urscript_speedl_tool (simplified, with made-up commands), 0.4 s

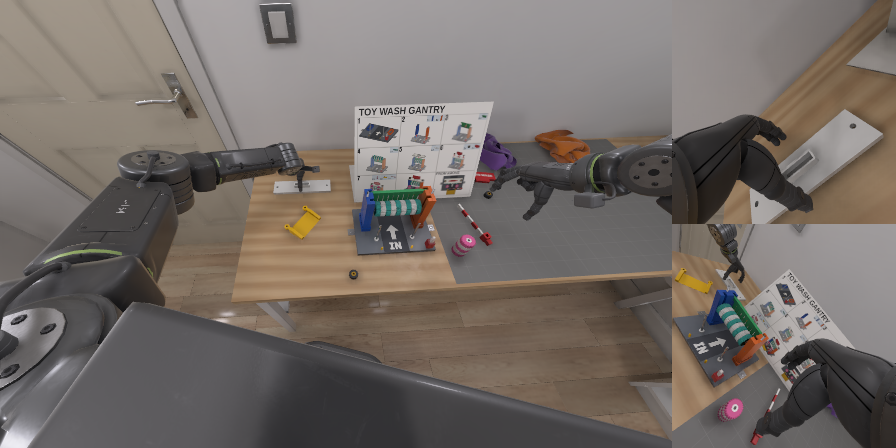R 373 370 304, -1 100 0, -37 0 93, 73, tips 12 -3 104, 20 82 106, 6 82 105, -8 34 56, -18 33 50. L -126 583 574, 0 100 0, 5 0 -100, 74, tips 13 4 105, 20 -82 105, 6 -82 106, -8 -34 55, -18 -33 50. Base. Head 13 56. Camera 625, 0 83 55, 100 0 0

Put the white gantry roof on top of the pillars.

right: speedl(in_tool([0.000, 0.000, 0.000, 0.00, 0.00, 0.00]), a=5)
right: rq_move(24)
right: set_thumb([0.000, 0.000, 0.000])
right: set_index([0.000, 0.000, 0.000])
right: set_middle([0.000, 0.000, 0.000])
right: set_ring([0.000, 0.000, 0.000])
right: set_little([0.000, 0.000, 0.000])
left: speedl(in_tool([0.004, 0.003, 0.000, 0.00, 0.00, 0.00]), a=5)
left: rq_move(20)
left: set_thumb([0.000, 0.000, 0.000])
left: set_index([0.000, 0.000, 0.000])
left: set_middle([0.000, 0.000, 0.000])
left: set_ring([0.000, 0.000, 0.000])
left: set_little([0.000, 0.000, 0.000])
set_base([0.000, 0.000, 0.000])
set_head([0.00, 0.00])
